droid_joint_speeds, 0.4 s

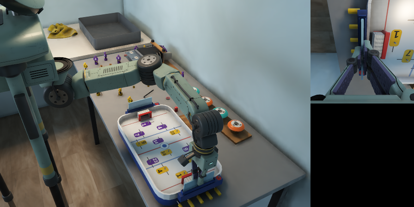R joints 15 102 93 80 -102 -89 -94, 567 -487 867, 0 0 -100, 0 100 0, 3. Torso joints 620. Base. Camera 178 -955 1608, 35 73 -59, 90 -43 0

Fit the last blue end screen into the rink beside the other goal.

[0.00, 0.01, 0.00, 0.01, 0.00, -0.01, -0.01, 0.86, 0.000, 0.000, 0.000, 0.000]
